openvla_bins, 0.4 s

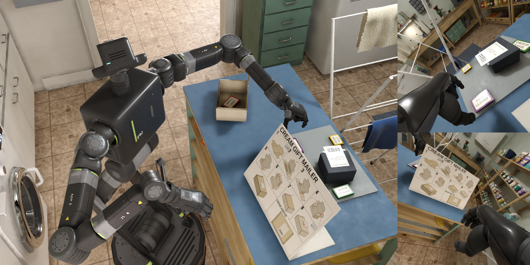R -9 258 1337, 13 64 75, 99 -11 -8, 44, tips 15 18 124, 21 76 125, 4 76 126, -12 77 122, -27 79 109. L 413 -26 1738, 2 70 72, -98 15 -12, 44, tips 15 -7 125, 15 -87 126, 6 -43 74, -10 -40 66, -21 -39 60. Base. Camera 1412, -4 -68 -73

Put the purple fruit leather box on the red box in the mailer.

128 128 128 128 128 128 116 128 128 128 128 128 128 128 128 128 128 128 128 128 128 128 140 145 139 130 123 121 116 128 128 128 128 128 128 128 128 128 128 128 128 128 128 128 128 128 128
